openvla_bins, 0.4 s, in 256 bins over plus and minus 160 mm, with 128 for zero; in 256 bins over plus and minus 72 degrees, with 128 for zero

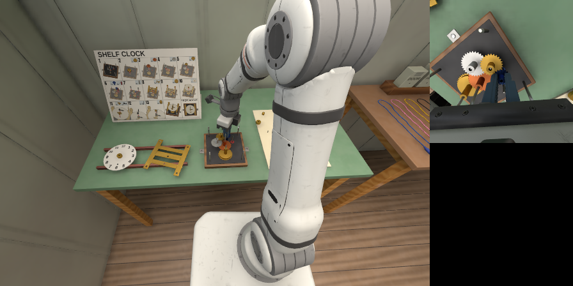R 52 -43 736, 0 60 80, 46 -71 54, 11. Camera 625, 0 -60 -80

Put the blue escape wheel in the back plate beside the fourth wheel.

128 128 129 128 128 128 61
